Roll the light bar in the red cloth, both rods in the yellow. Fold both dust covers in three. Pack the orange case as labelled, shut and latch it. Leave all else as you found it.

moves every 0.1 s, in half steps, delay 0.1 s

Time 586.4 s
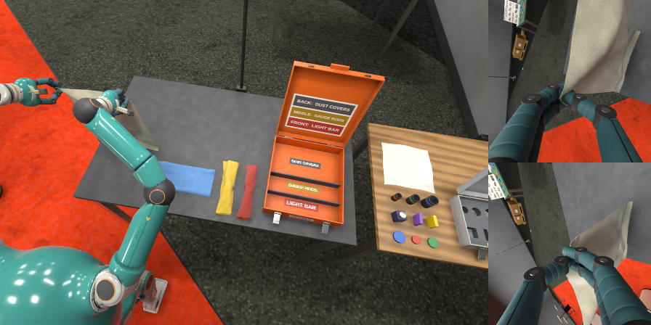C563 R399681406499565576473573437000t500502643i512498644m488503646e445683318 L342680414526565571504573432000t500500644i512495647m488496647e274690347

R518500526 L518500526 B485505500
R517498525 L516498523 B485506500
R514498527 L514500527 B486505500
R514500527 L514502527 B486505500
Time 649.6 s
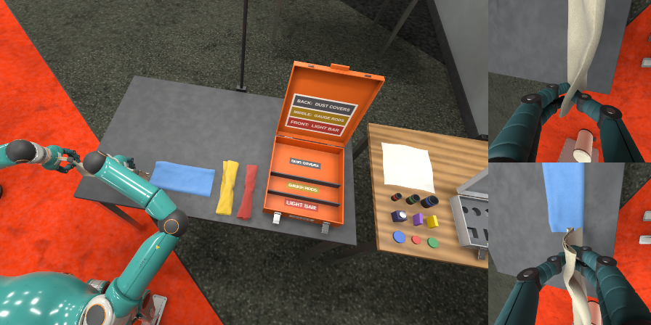C563 R401731359506594534484535408000t500490647i512506648m488507647e456700299 L343731366506594534483534408000t500508646i512493648m488491647e270701331

B506479500
B507478500
B507476500
B507475500
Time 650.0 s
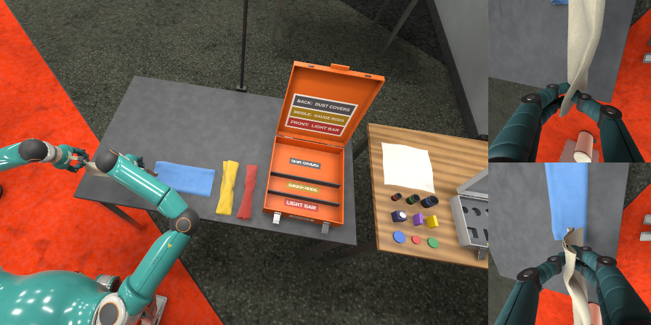C563 R410731360506594534484535408000t500490647i512506648m488507647e465700300 L352731367506594534483534407000t500508646i512493648m488491647e279701332

B508474500
B508473501
B509471501
B509470500
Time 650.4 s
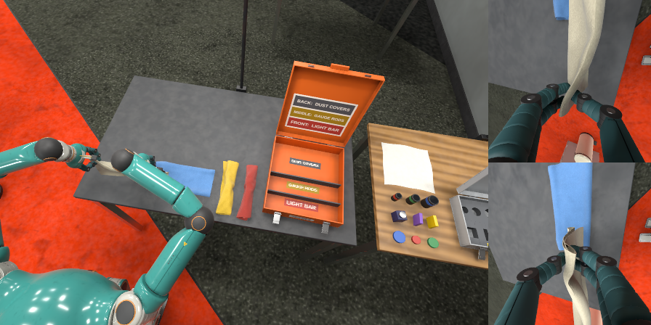C563 R421731361506594534484535408000t500490647i512506648m488507647e476700301 L363731369506594534484534407000t500508646i512493648m488491647e290701333

B509469500
B509468500
B510467501
B510466501
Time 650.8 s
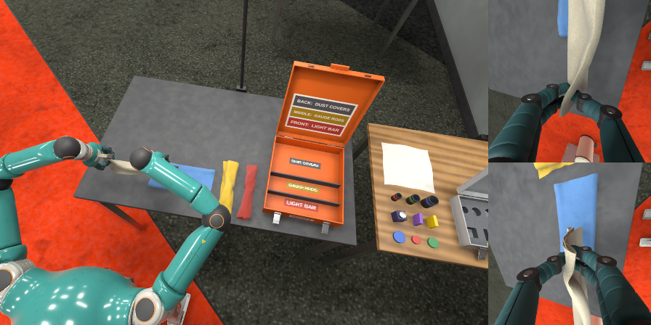C563 R435731363506594534484534408000t500490647i512506648m488507647e490700303 L377731370506594534484534407000t500508646i512493648m488491647e304701334

B511465500
B511464500
B511463500
B511462501
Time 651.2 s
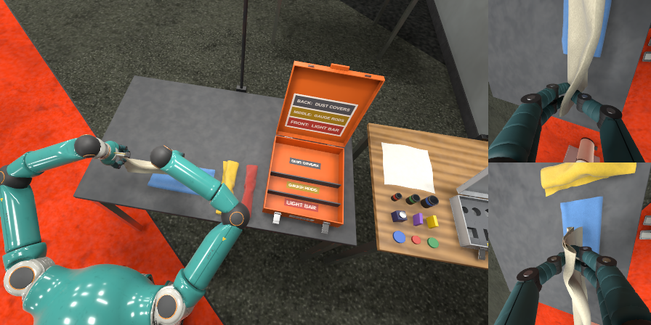C563 R450731365506594534484534408000t500490647i512506648m488507647e505700305 L392731372506594534484534407000t500508646i512493648m488491647e320701336

B511461501
B511461500
B512461500
B512460500
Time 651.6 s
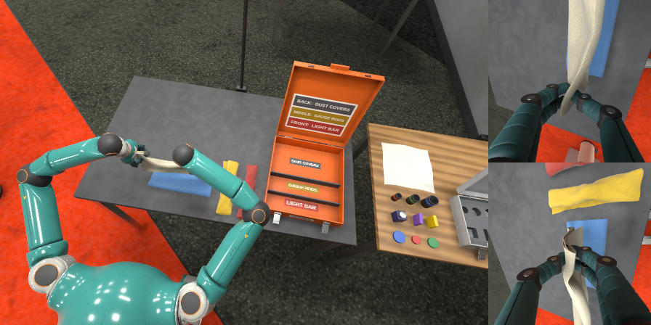C563 R469731367506594534484534407000t500490647i512506648m488507647e527700308 L411731374506594534484534407000t500508646i512493648m488491647e341701339

B512460501
B512459501
B512459501
B512459500
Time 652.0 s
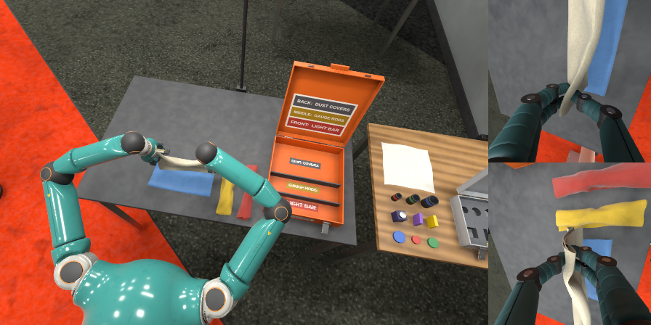C563 R485731369506594534484534407000t500490647i512506648m488507647e540700310 L427731376506594534484534407000t500508646i512493648m488491647e354701340

B513458500
B513458500
B512458501
B512458501
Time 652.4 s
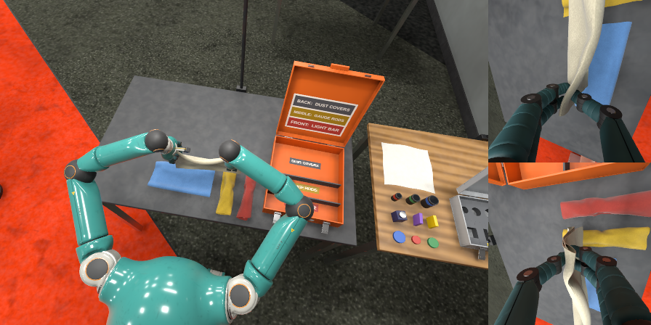C563 R503731372506594534484534407000t500490647i512506648m488507647e559700312 L445731379506594534484534407000t500508646i512493648m488491647e373701342

B512459500
B513459500
B513459500
B512459501
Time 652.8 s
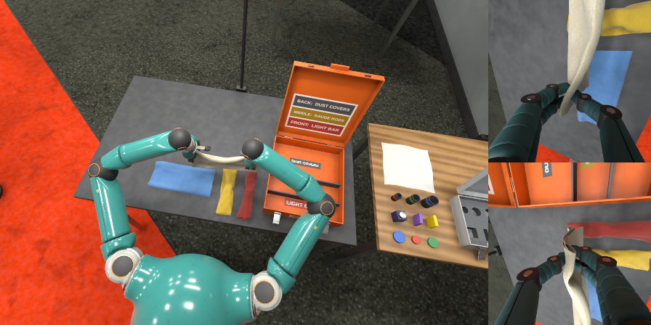C563 R522731374506594534485535407000t500490647i512506648m488507647e577700314 L463731381505594534484534407000t500508646i512493648m488491647e391701345

B512459501
B512459501
B512460500
B511461500
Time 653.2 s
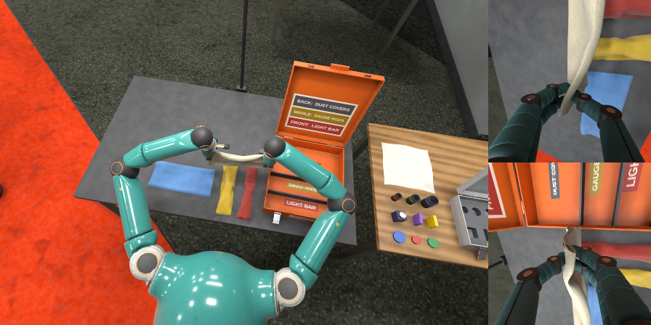C563 R542731377506594534485534407000t500490647i512506648m488507647e600700318 L484731384505594534484534407000t500508646i512493648m488491647e414701347

B511461500
B511462501
B511463501
B511464500
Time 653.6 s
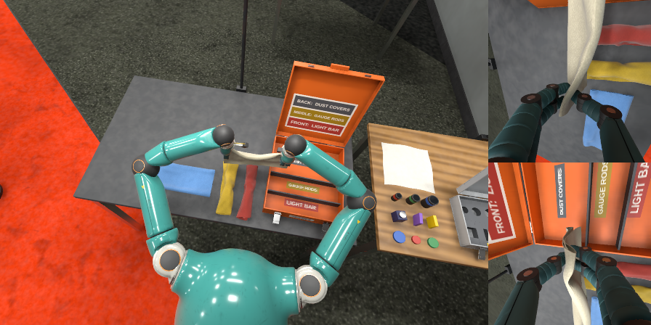C563 R557731378506594534485535407000t500490647i512506648m488507647e612700319 L499731385505594534484534407000t500508646i512493648m488491647e426701349

B511464500
B511465500
B510466501
B510467501
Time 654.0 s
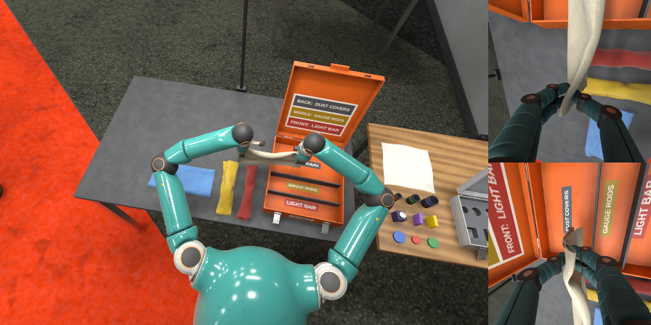C563 R573731381506594534485534407000t500490647i512506648m488507647e628700321 L514731388505594534485534407000t500508646i512493648m488491647e442701351

B509468500
B509469500
B509470500
B509472501
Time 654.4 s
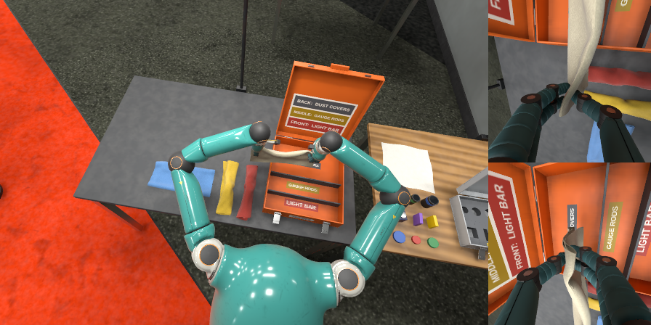C563 R588731383506594534485534407000t500490647i512506648m488507647e646700324 L530731389505594534485534407000t500508646i512493648m488491647e460701353

B508473500
B507474500
B507475500
B507477501
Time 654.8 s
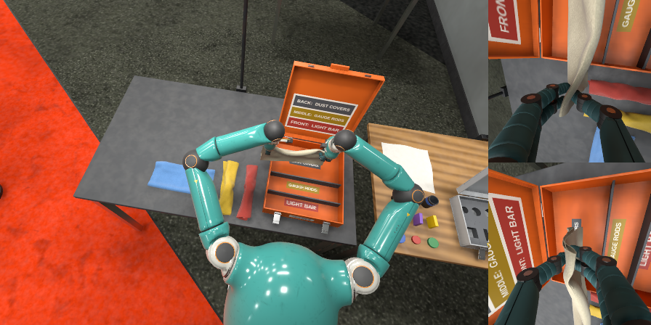C563 R599731384506594534485534407000t500490647i512506648m488507647e655700325 L541731391505594534485534407000t500508646i512493648m488491647e469701354

B507478500
B506480500
B506481500
B505483500
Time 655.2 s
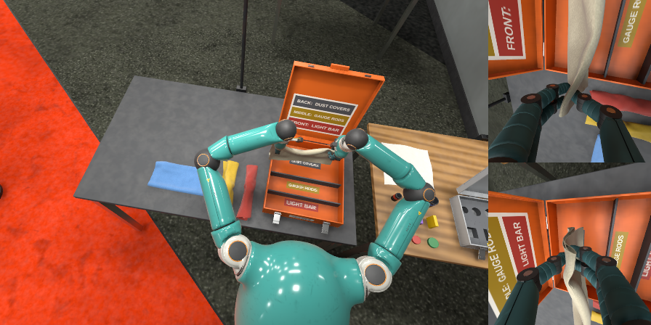C563 R610731386506594534485534407000t500490647i512506648m488507647e667700327 L552731392505594534485534407000t500508646i512493648m488491647e480701355

B505484500
B504486500
B504487501
B503489501
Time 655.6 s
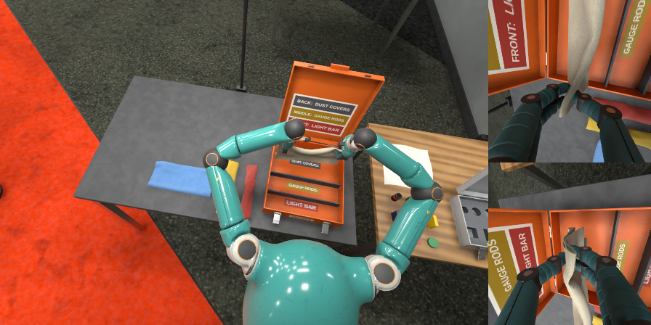C563 R616731387506594534485534407000t500490647i512506648m488507647e672700327 L558731393505594534485534407000t500508646i512493648m488491647e486701356

B503490500
B502492500
B502494500
B501495500
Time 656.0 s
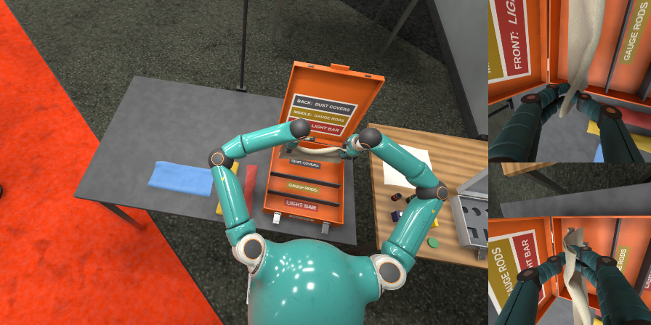C563 R620731387506594534485534407000t500490647i512506648m488507647e676700328 L562731394505594534485534407000t500508646i512493648m488491647e490701357

hold
hold
hold
hold
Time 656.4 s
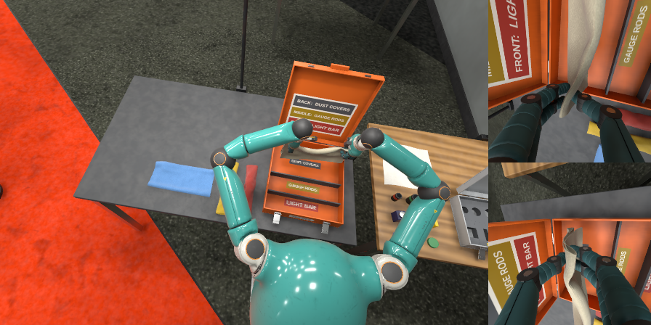C563 R621731387506594534485534407000t500490647i512506648m488507647e677700328 L563731394505594534485534407000t500508646i512493648m488491647e491701357

hold
hold
hold
hold
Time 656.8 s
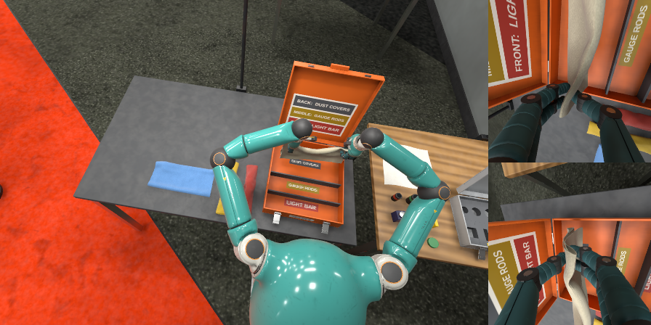C563 R621731387506594534485534407000t500490647i512506648m488507647e677700328 L563731394505594534485534407000t500508646i512493648m488491647e491701357

hold
hold
R501504509 L500504512
R500510519503502501500 L500510523502502499500
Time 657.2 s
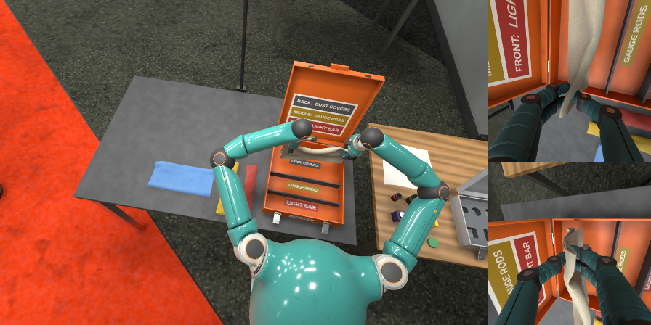C563 R621731387506594534485534407000t500490647i512506648m488507647e677700328 L563731394505594534485534407000t500508646i512493648m488491647e491701357

R500514523 L501512529504502500500
R499512522503502498500 L501512529504502500500
R501512521504502500500 L502512527504502500500
R501514521504502500500 L501514525503502498500
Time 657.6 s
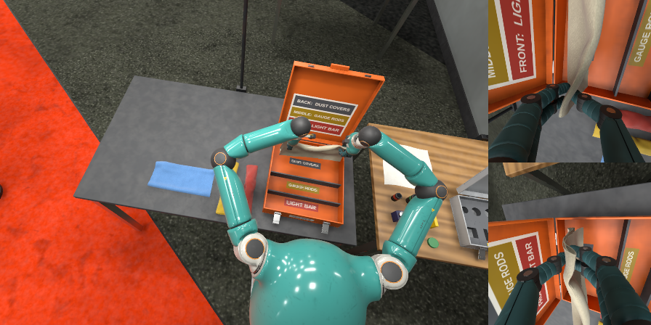C563 R621733392506593536484536408000t500490647i512506648m488507647e676701330 L563733399506593536484536408000t500508646i512493648m488491647e492703357

R502518522504502500500 L503516524503502498500
R501520521504502500500 L503518521504500500500
R502522520504500500500 L503522521504500500500
R504522519504500500500 L502522520506500499500
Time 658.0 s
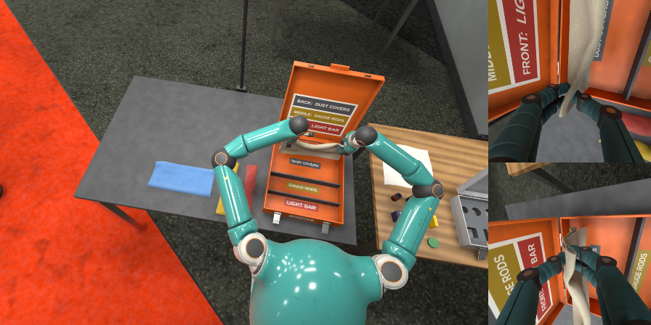C563 R622737396507592538483539409000t500490647i512506648m488507647e675704331 L564736405507592538483539409000t500508646i512493648m488491647e492705358

R504522519504500500500 L502522520506500499500
R502522520504500500500 L503522521504500500500
R505520523 L505522523
R506518525502500499500 L506520525
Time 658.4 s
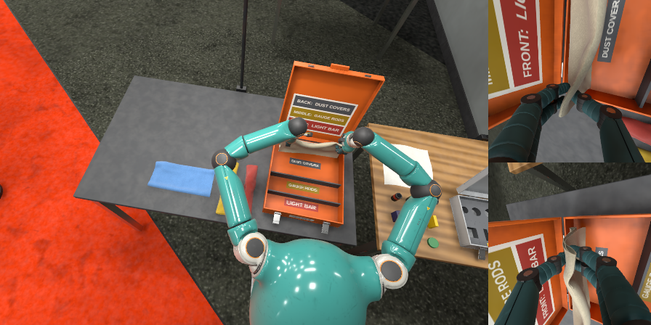C563 R622742401507591541483542411000t500490647i512506648m488507647e675707332 L565742410507591541483542411000t500508646i512493648m488491647e493708359

R504518526 L504518526
R505516527 L504516526
R505514527 L504514526
R506512525 L506512525
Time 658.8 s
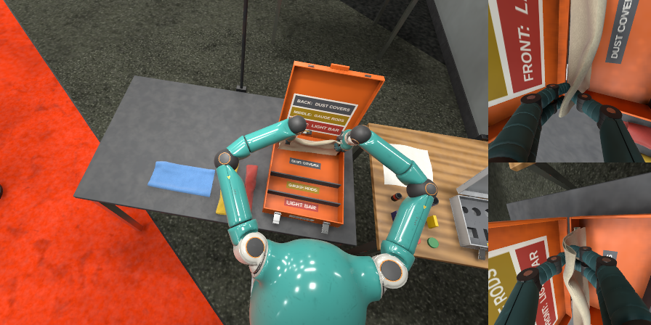C563 R623745406508591541484542411000t500490647i512506648m488507647e674709333 L566745415508591541483542411000t500508646i512493648m488491647e495710360

R505510523 L505510523
R503508521 L503508521
R503506512 L501504513
L500502504
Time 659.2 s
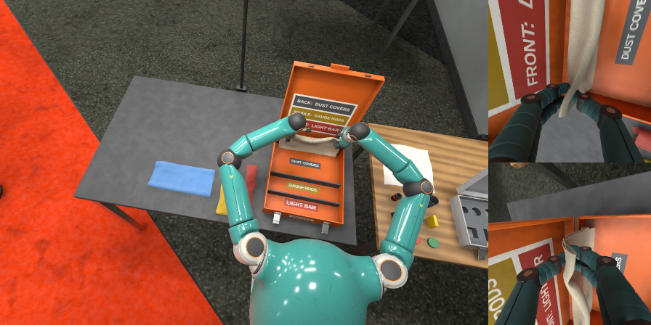C563 R624747411508591541484542411000t500490647i512506648m488507647e672710335 L567747420508591541483542411000t500508646i512493648m488491647e497711361

hold
hold
hold
hold
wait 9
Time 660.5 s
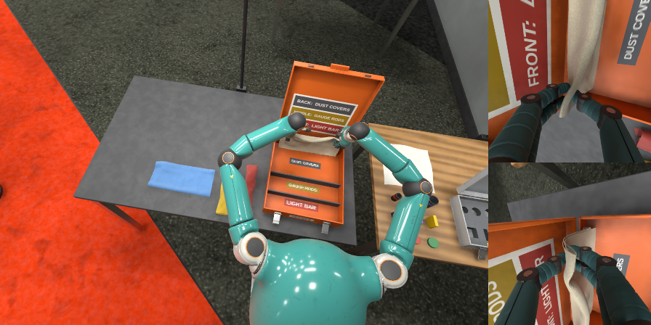C563 R625748411508591542484542411000t500490647i512506648m488507647e672710335 L567748420508591541483542411000t500508646i512493648m488491647e498711361

R498504497498500501500 L500504496
R495508491 L498510489
R494512487498500501500 L497512488497500499500
R497512488498500501500 L496512489
R497510488496500500500 L494510487496500500500
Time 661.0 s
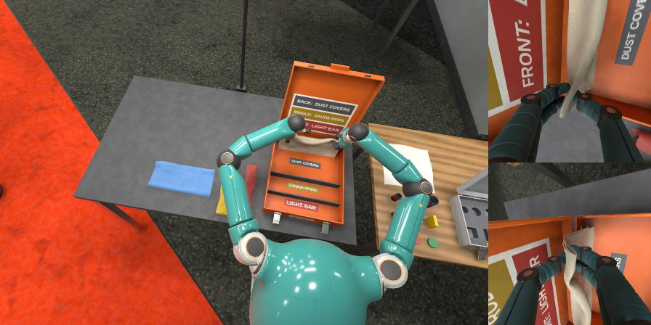C563 R624749410507591541483541411000t500490647i512506648m488507647e672711335 L566749418508591541483542411000t500508646i512493648m488491647e496712361

R496510486494500501500e500498500 L496510486494500501500
R495508484494500501500e500496500 L498508485494500501500
R497508483494500501500e502498499 L499508482494500501500
R497510483494500501500 L497508483494500501500
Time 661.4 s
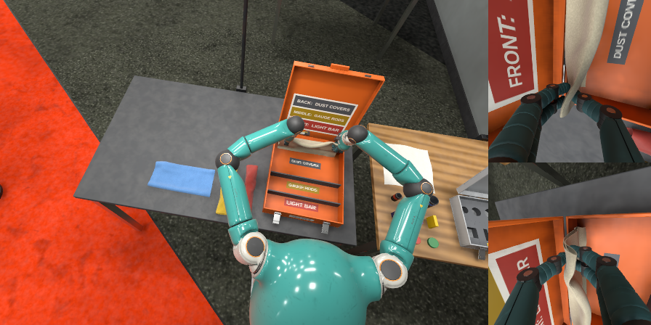C563 R623752406507593537483537409000t500490647i512506648m488507647e673711334 L566752415507593537483538409000t500508646i512493648m488491647e495713361

R497512483494500501500 L497512483494500501500
R497510483492500502500 L497512483492500502500
R497514483489500502500 L496516481489500502500
R497516483489500502500 L499518482488500503500
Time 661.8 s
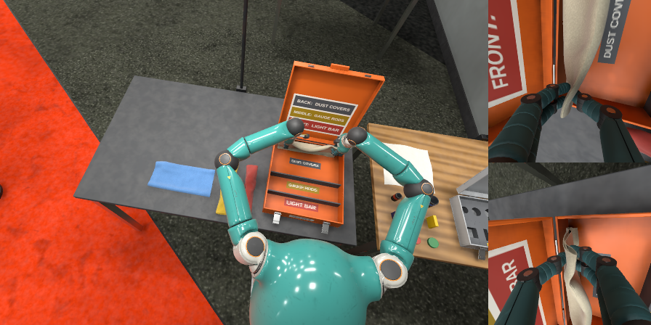C563 R622754403506594533483533407000t500490647i512506648m488507647e674712334 L565754412506594533483534407000t500508646i512493648m488491647e494713361

R496518481489500502500 L497518483489500502500
R496518481489500502500 L496518481489500502500
R496518481489500502500 L496518481489500502500
R497518483489500502500 L499516482489500502500
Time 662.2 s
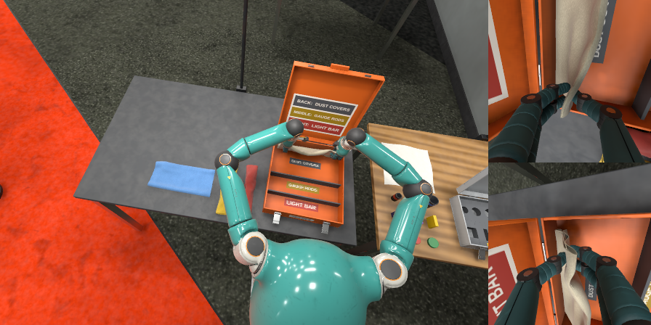C563 R621758398504597524482524405000t500490647i512506648m488507647e674714334 L564758407504597524482525405000t500508646i512493648m488491647e494715361

R497518483489500502500 L499516482489500502500
R497518483488500503500 L497518483489500502500
R497516483489500502500 L495518484489500502500
R497516483489500502500 L496518486488500503500
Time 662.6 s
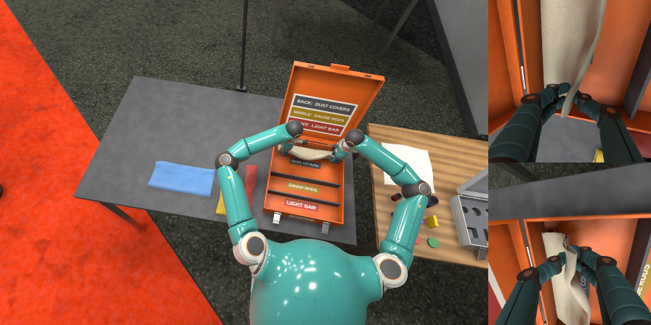C563 R621761395503598517482517403000t500490647i512506648m488507647e674715335 L564761404503598518482518403000t500508646i512493648m488491647e494716361

R497518483489500502500 L498516485488500503500
R498518485489500502500 L497516483489500502500
R496516486489500502500 L497518483489500502500
R495516484488500503500 L497518483489500502500
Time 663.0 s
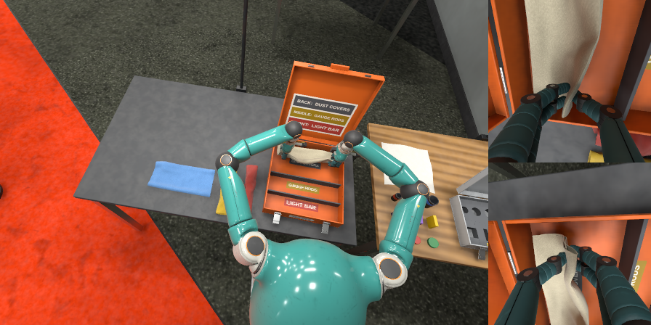C563 R620765391502600509482510402000t500490647i512506648m488507647e674717335 L563765400502600510482510402000t500508646i512493648m488492647e495718362

R497518483486500504500 L497518483488500503500
R499516482486500504500 L499516482485500502500
R497516483488500503500 L500516484485500502500
R497516483487500501500 L497516483485500502500
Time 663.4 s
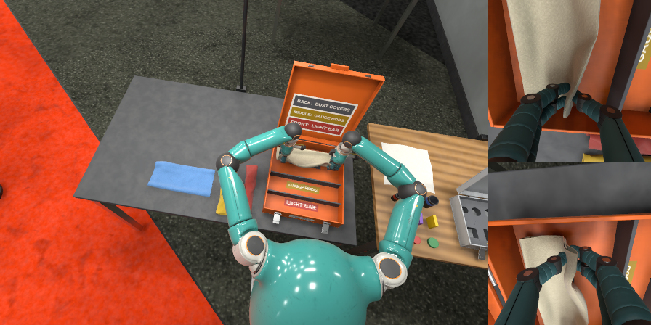C563 R619769387499600500481500402000t500490647i512506648m488507647e673720336 L562769396500600500482500402000t500509646i512493648m488492647e495720362

R497516483485500502500 L497516483487500501500
R497516483486498504500 L496518481487500501500
R495516484488498503500e497504502 L495516484488500503500
R498510489491500501500 L498510489492500502500
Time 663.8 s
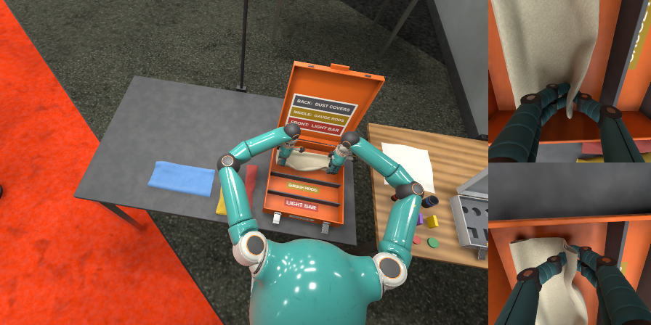C563 R619772384498599490482489402000t500490647i512506648m488507647e672722336 L561773392499600490482490402000t500509646i512493648m488492647e496722362

hold
L500500500498500501500
L500498500
L500500500
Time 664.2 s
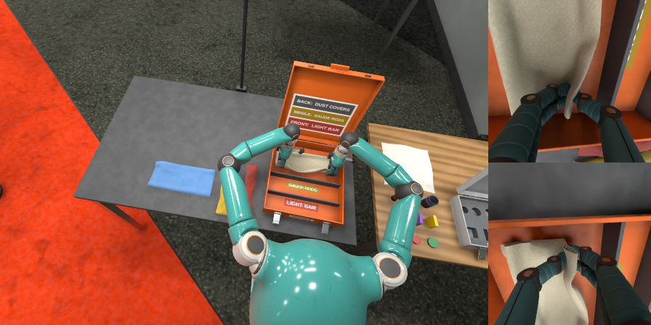C563 R618774382497599486482485403000t500490647i512506648m488507647e672722336 L561774391497599486482486403000t500509646i512493648m488492647e497723362

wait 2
R499500498t500530482i500477487m500479488 L499502498t500472483i500523488m500522489
R500500496498500501500t500515491i500491493m500491494 L500502496497500499500t500486492i500510494m500509495
R501500495496500500500t500497497i500507497m500506498 L499500494496500500500t500504498i500494498m500495499
R500498496494500501500t500490499i500512499m500511500 L500498496494500501500t500510499i500489499m500490500
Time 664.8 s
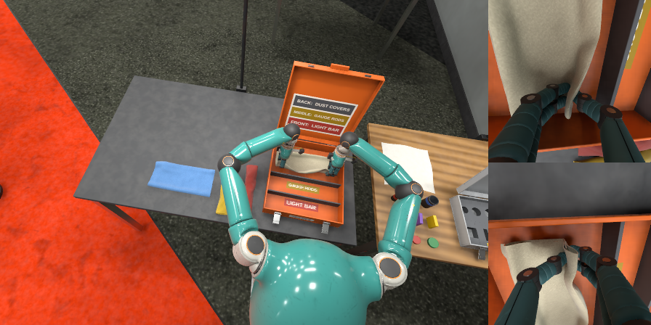C563 R618774382497599485482485403000t500490647i512506648m488507647e672722336 L561774390498599486482485403000t500509646i512493648m488492647e497723362

R500498496494500501500t500489500i500512499m500511500 L500498496494500501500t500511500i500488500m500489500
R500498496494500501500i500509501 L500498496494500501500
R500498496494500501500t500497500i500503500m500503500 L498498497494500501500t500503500i500497500m500497500
R498498497494500501500 L500498496494500501500
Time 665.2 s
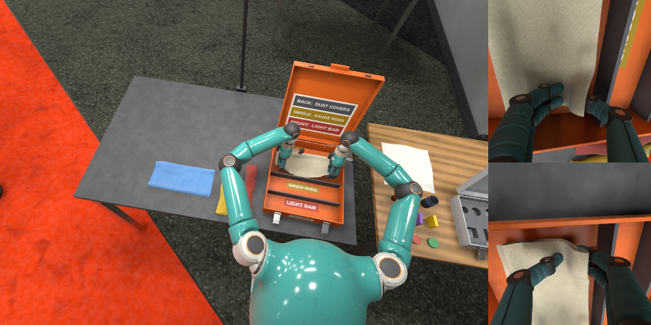C563 R618773381496598481482481404020t500481645i512518646m488518646e671722337 L561774389497598481482481403020t500519645i512482647m488482646e498723363

R498500497t500501500
R499500498
Rm500499500
hold
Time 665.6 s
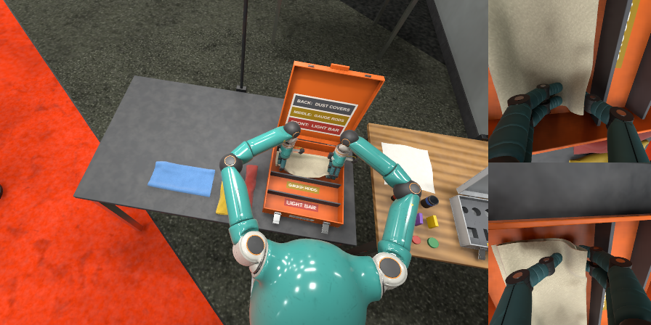C563 R618773380496598478482478404021t500481645i512519646m488518646e671723337 L561773389496598479482478404021t500519645i512482647m488482646e499724363

L499498498
R500494496496500500500 L498494497496500500500
R499488491491500501500 L498488492491500501500
R498484489489500502500 L498484489489502502500e504486500
R497482488491500501500e496482500 L498482489491502501500e505478501
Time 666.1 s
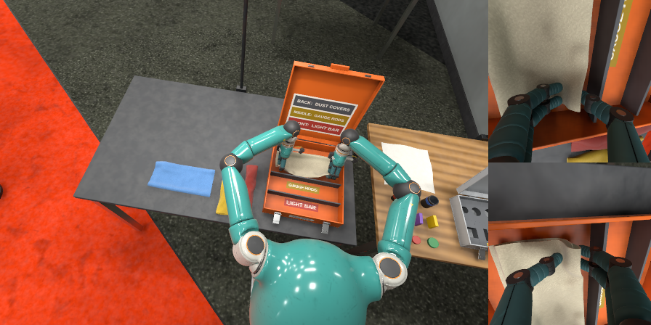C563 R618771378495596473482473405020t500481645i512519646m488518646e670722337 L560771387495596474482473405021t500519645i512482647m488482646e499722363

R497480488e501474497 L497480488e496478498
R499476487503500501500e509472492 L496476486500500500500e491474496
R499476487 L496474486504500500500
R497474488504500500500 L500472488506500499500
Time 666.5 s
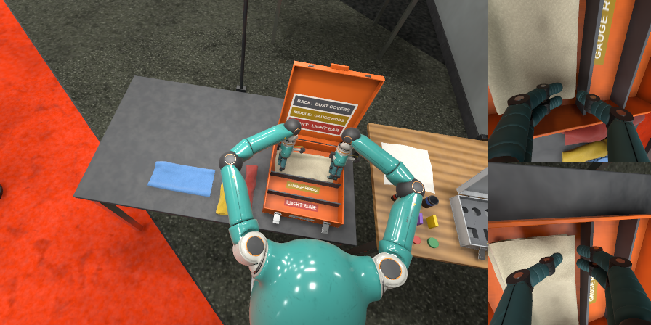C563 R618767376495596473482473405020t500481645i512519646m488518646e671718337 L559767385495596473482472406021t500519645i512482647m488482646e498718362

R497472490506500499500 L499474491506500499500
R499472491510500497500 L498472492509498499500
R500474493511500498500 L499472491511500498500
R499474494511500498500 L499474494511500498500
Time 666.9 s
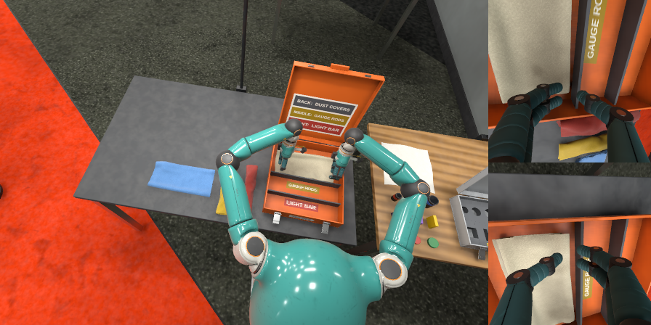C563 R617761374496598478482478404020t500481645i512519646m488518646e673715335 L559761383496598479482478404021t500519645i512482647m488482646e496715361

R499474494511500498500 L500474496511500498500
R500474496511500498500 L500474496511500498500
R501474497511500498500 L500472496510500497500
R499474498508500498500 L499474498508500498500
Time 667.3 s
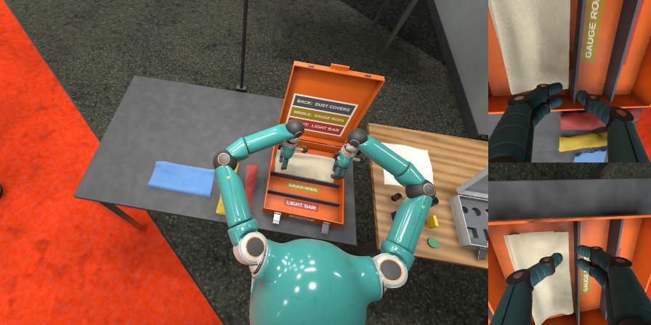C563 R617756373497599486482486403020t500481645i512519646m488518646e675711333 L559755382497599487482486403021t500519645i512482647m488482646e493711360

R499474498508500498500e501480495 L499474498509500499500
R499474498508500498500e504476491 L500474500509500499500
R501474497511500498500e505478490 L502474499509500499500
R502476499509500499500e505486492 L499476498508500498500
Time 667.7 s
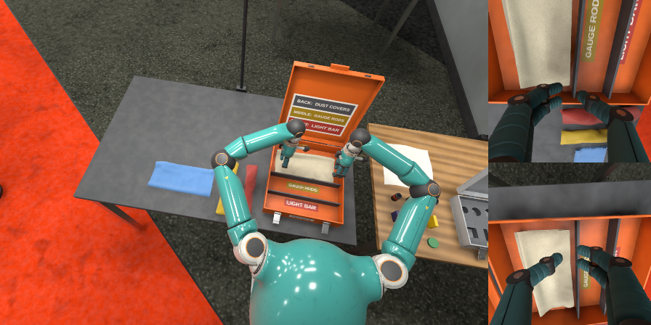C563 R617750373499600493482493402020t500481645i512519646m488518646e675707332 L559750382499600493482493402021t500519645i512482647m488482646e492708359

R500472500509500499500 L499472498510500497500
R500476500508500498500 L500474500509500499500
R500486500506500499500 L500486500504500500500
R500494500
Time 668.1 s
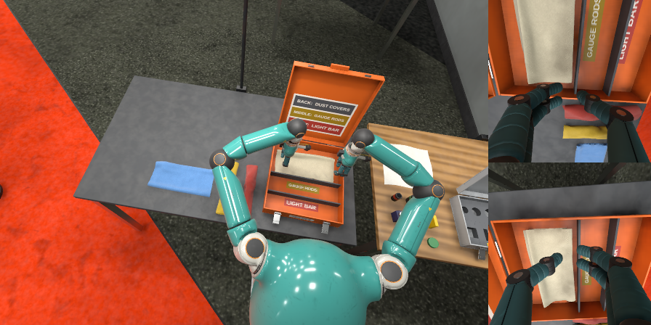C563 R617744373500600500482500402020t500481645i512519646m488518646e676704330 L559744381500600500482500402021t500519645i512482647m488482646e490705358

L500500500
hold
hold
R510498497t500491500i500508500m500509500 L486500492500486500500t500509500i500491500m500491500
R519494493502500499500t500483500i500517500m500518500 L475500485500470500500t500515500i500485500m500485500
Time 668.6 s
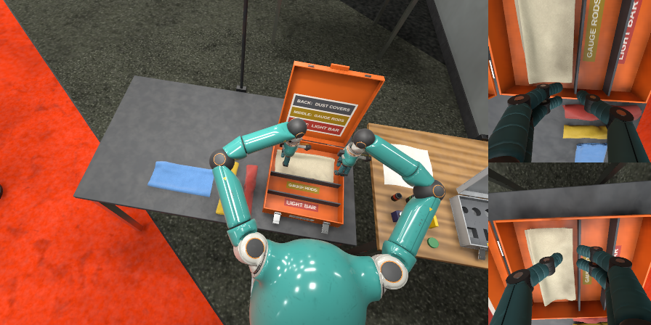C563 R617744373500600500482500402021t500481645i512519646m488518646e676704330 L559744381500600499482499402021t500520645i512481647m488481646e490705358

R524490490t500484500 L468500482500464500500i500487500
R524490490503500498500i500511500 L468500482501464502500i500492500m500492500e463490481
R524492490 L468500482501464502500
R525492492503500501500t500498500 L468500482500464500500
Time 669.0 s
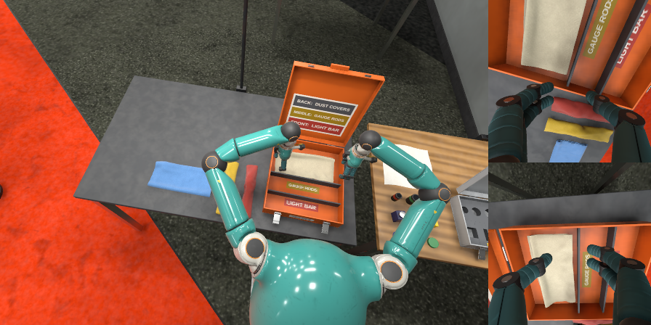C563 R622742371501600502482502402054t500464645i512535647m488535646e680703327 L552744378500600500509500400049t500534645i512468647m488468647e484704355

R525492492503500501500 L468500482498464501500
R524490490 L468500482498464501500
R523490491502500499500 L468502482500466500500
R521492492503500498500 L468504482500466500500
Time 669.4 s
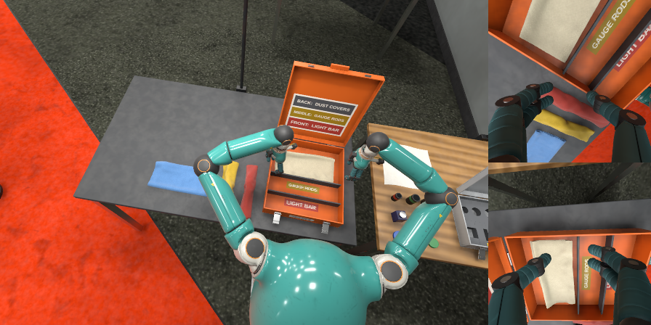C563 R628740369500600504482504402055t500463645i512536647m488536646e684703323 L545744374500600500535500406050t500534645i512467647m488467647e477703351

R519494493 L470506481500466500500
R519494493 L470510481500466500500
R516496492 L471514483498464501500
R516498492502500499500 L471516483498464501500
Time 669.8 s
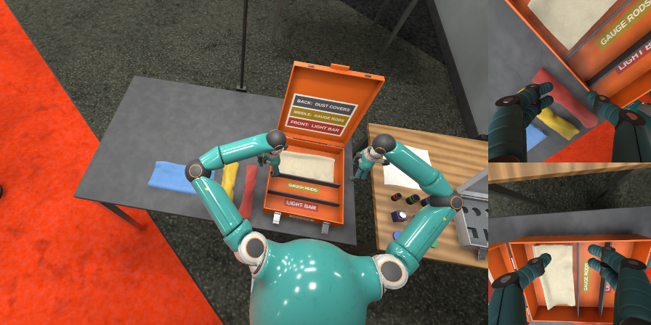C563 R632739367501600505482505402056t500463645i512536647m488536646e687702320 L538746370500600500558500418050t500534645i512467647m488467647e470703346

R515498493 L471516483500466500500e469496472
R515496493 L470516481500466500500
R515496493 L470516481500466500500
R517496494503500501500 L473518482498466501500
